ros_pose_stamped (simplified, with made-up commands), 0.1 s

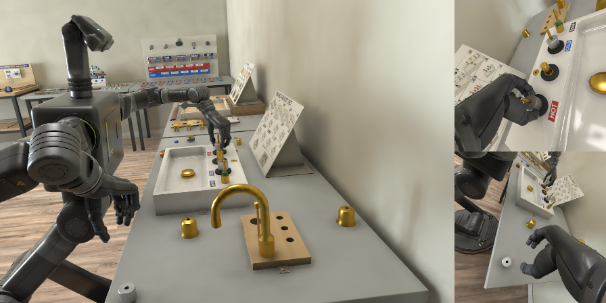R 176 -422 178, 1 1 -100, 39 92 1, 42, tips 15 18 124, 24 76 125, 6 76 125, -10 40 66, -22 39 60. L 429 249 113, 0 0 -100, -69 72 0, 31, tips 14 -23 125, 24 -68 126, 6 -70 125, -10 -40 66, -21 -39 59. Base. Camera 367 -1003 519, 7 94 -33, 99 -10 -6
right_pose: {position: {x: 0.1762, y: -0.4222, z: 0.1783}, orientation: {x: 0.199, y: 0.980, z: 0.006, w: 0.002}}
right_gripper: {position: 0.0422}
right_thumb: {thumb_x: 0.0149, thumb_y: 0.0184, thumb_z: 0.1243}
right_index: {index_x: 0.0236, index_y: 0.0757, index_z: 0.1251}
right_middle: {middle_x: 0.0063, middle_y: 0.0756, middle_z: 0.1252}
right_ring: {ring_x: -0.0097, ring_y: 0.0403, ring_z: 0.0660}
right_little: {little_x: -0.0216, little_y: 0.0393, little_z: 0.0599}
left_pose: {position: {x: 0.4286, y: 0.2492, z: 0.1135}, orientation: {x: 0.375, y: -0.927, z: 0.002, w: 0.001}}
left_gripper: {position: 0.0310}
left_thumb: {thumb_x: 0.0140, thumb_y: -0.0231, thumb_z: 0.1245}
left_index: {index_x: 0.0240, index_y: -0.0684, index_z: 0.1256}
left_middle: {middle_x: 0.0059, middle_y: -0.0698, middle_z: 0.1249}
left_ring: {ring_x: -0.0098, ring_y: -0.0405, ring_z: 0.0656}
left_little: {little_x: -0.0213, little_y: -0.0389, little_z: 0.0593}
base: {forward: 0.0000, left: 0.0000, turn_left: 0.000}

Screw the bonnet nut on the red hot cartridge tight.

right_pose: {position: {x: 0.1764, y: -0.4222, z: 0.1783}, orientation: {x: 0.199, y: 0.980, z: 0.006, w: 0.002}}
right_gripper: {position: 0.0421}
right_thumb: {thumb_x: 0.0150, thumb_y: 0.0185, thumb_z: 0.1243}
right_index: {index_x: 0.0235, index_y: 0.0749, index_z: 0.1252}
right_ring: {ring_x: -0.0097, ring_y: 0.0404, ring_z: 0.0660}
right_little: {little_x: -0.0213, little_y: 0.0394, little_z: 0.0596}
left_pose: {position: {x: 0.4290, y: 0.2495, z: 0.1133}, orientation: {x: 0.374, y: -0.927, z: 0.001, w: 0.002}}
left_gripper: {position: 0.0122}
left_thumb: {thumb_x: 0.0195, thumb_y: -0.0609, thumb_z: 0.1095}
left_index: {index_x: 0.0215, index_y: -0.0502, index_z: 0.1196}
left_middle: {middle_x: 0.0059, middle_y: -0.0534, middle_z: 0.1188}
left_ring: {ring_x: -0.0098, ring_y: -0.0404, ring_z: 0.0626}
left_little: {little_x: -0.0203, little_y: -0.0389, little_z: 0.0563}
